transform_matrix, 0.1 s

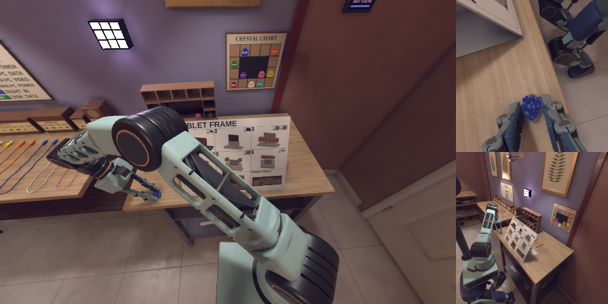R 273 445 25, 3 -49 -87, -100 -7 0, 26. Base. Camera -1 137 587, 67 2 -74, 3 -100 0
matrix: 0.062 -0.998 0.030 0.273 -0.866 -0.069 -0.495 0.445 0.496 0.005 -0.868 0.025; gripper: 0.026
base: 0.000 0.000 0.000

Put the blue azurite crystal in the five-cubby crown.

matrix: 0.070 -0.997 0.034 0.276 -0.861 -0.078 -0.502 0.446 0.503 0.005 -0.864 0.046; gripper: 0.010
